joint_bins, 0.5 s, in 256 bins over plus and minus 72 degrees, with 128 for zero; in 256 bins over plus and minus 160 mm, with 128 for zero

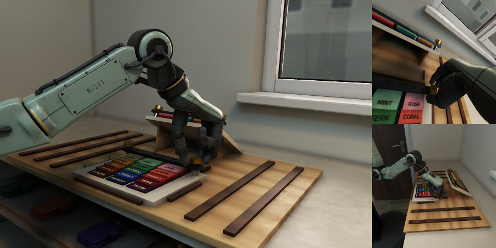R joints 45 7 114 3 -85 -5, 469 -346 71, -1 0 -100, 77 -64 -1, 27, tips 20 33 148, 30 79 149, 8 79 149, -14 50 74. Torso joints 640. Camera -167 -533 277, 93 31 -20, 32 -95 3

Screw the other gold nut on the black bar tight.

143 142 108 175 107 53 62 128 128 128 128 129 128 128 128 128 129 127 131 128
